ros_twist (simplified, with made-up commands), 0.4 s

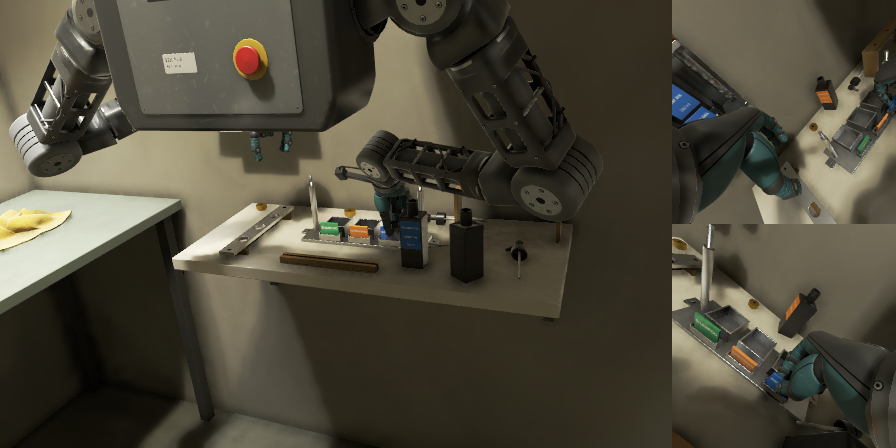R 394 -40 45, -1 1 -100, 99 12 -1, 0, tips 15 41 124, 23 55 126, 6 54 125, -10 43 55. L 415 240 208, 1 1 -100, -94 33 0, 62, tips 15 -9 125, 23 -86 125, 6 -86 125, -10 -40 66. Base. Camera -694 -448 545, 83 41 -38, 40 -91 -10

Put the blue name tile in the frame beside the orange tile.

right_twist: {linear: {x: 0.001, y: -0.001, z: -0.001}, angular: {x: 0.00, y: 0.00, z: 0.00}}
right_gripper: {position: 0.016}
right_thumb: {thumb_x: 0.004, thumb_y: -0.049, thumb_z: 0.006}
right_index: {index_x: 0.001, index_y: 0.037, index_z: 0.003}
right_middle: {middle_x: 0.000, middle_y: 0.037, middle_z: 0.006}
right_ring: {ring_x: 0.000, ring_y: -0.004, ring_z: 0.012}
left_twist: {linear: {x: 0.000, y: 0.000, z: 0.000}, angular: {x: 0.00, y: 0.00, z: 0.00}}
left_gripper: {position: 0.062}
left_thumb: {thumb_x: 0.000, thumb_y: 0.000, thumb_z: 0.000}
left_index: {index_x: 0.000, index_y: 0.000, index_z: 0.000}
left_middle: {middle_x: 0.000, middle_y: 0.000, middle_z: 0.000}
left_ring: {ring_x: 0.000, ring_y: 0.000, ring_z: 0.000}
cmd_vel: {linear: {x: 0.000, y: 0.000}, angular: {z: 0.000}}
